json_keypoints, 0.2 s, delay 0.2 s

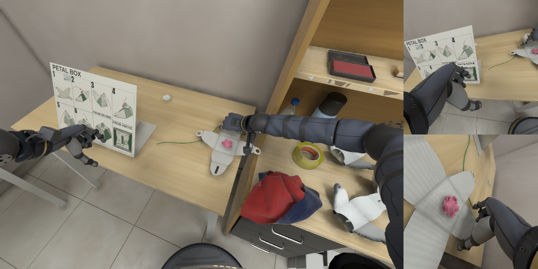R 635 -167 23, 46 -20 -87, 41 91 0, 70, tips 15 -11 123, 15 104 124, 7 43 74, -10 40 66, -21 39 59. L 429 291 204, 0 -34 -94, -100 0 0, 46, tips 15 -5 125, 15 -88 125, 6 -44 74, -10 -40 67, -22 -39 60. Base. Head -3 52. Camera 125 -4 651, 62 -3 -79, -5 -100 0
{"right": {"points": [580.4, -142.2, 126.9, 616.8, -207.5, 22.9, 653.3, -125.7, 22.9], "thumb": [15.2, -11.1, 123.0], "index": [15.0, 103.5, 124.4], "middle": [6.6, 43.5, 73.9], "ring": [-10.1, 40.4, 65.8], "little": [-21.1, 38.7, 59.4]}, "left": {"points": [429.4, 332.3, 317.0, 396.6, 291.4, 204.1, 462.3, 291.5, 204.1], "thumb": [15.2, -5.2, 124.7], "index": [15.2, -88.3, 125.5], "middle": [6.1, -43.6, 74.3], "ring": [-10.1, -40.0, 66.5], "little": [-21.5, -39.3, 60.0]}, "base": [0.0, 0.0, 0.000], "head": [-0.051, 0.906]}

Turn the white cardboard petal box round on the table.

{"right": {"points": [584.0, -143.7, 119.4, 620.5, -208.9, 15.5, 656.9, -127.5, 15.5], "thumb": [15.2, -12.0, 123.1], "index": [15.1, 104.6, 123.9], "middle": [6.6, 43.5, 74.0], "ring": [-10.2, 40.5, 65.7], "little": [-20.7, 38.7, 59.4]}, "left": {"points": [429.7, 332.4, 316.8, 397.0, 291.5, 203.9, 462.4, 291.6, 203.9], "thumb": [15.0, -4.8, 124.1], "index": [15.2, -87.8, 125.4], "middle": [6.1, -43.5, 74.9], "ring": [-10.2, -40.0, 65.9], "little": [-21.3, -39.4, 60.1]}, "head": [-0.052, 0.905]}
